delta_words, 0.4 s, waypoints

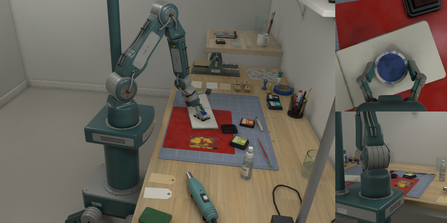R 194 765 1372, 53 84 -13, -23 -1 -97, 59. Base. Camera 798, 1 48 88, 100 -2 0

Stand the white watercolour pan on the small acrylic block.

R right 0 open 11 B501500500
